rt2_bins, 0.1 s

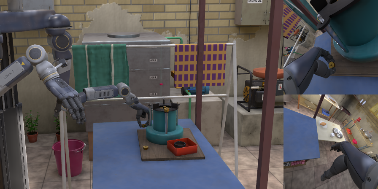R 463 -204 331, 0 0 -100, 100 0 0, 96, tips 15 -12 123, 21 106 124, 4 106 125, -13 107 122, -28 104 102. L 359 536 54, 0 0 -100, -57 -82 0, 17, tips 15 -30 124, 24 -61 125, 7 -64 125, -10 -42 56, -22 -42 51. Base. Camera 1268 -1162 735, -46 85 -26, 88 48 -1

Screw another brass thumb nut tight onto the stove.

0 128 128 128 128 128 128 0 128 128 128 128 128 128 128 128 128 128 128 128 128 128 128 129 128 130 128 128 128 248 128 128 128 128 128 128 128 128 128 128 128 128 128 128 128 128 128 128
